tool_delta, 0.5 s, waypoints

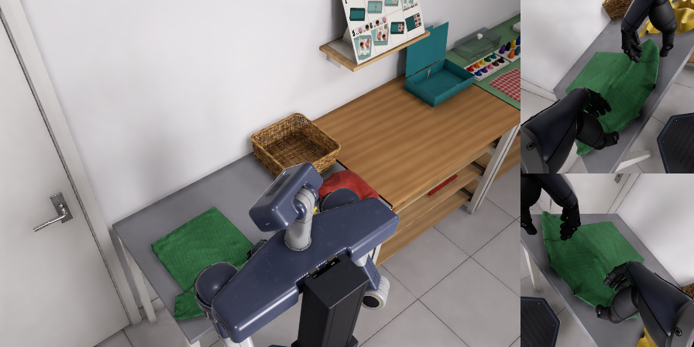R -2 1501 955, -2 100 -4, -86 0 51, 43, tips 15 19 124, 21 76 125, 4 77 125, -12 74 121, -28 79 109. L -138 1503 836, 4 100 0, 21 -1 -98, 42, tips 15 -18 125, 21 -75 126, 4 -75 126, -12 -77 122, -28 -77 109. Base. Camera 2389, 0 73 69, 100 0 0

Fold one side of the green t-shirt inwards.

R464592483501499481482t500510500i500489500m500490500r500492500l500489500 L470463486499500525480t500489499i500511499m500511500r500511500l500510500 B500500500
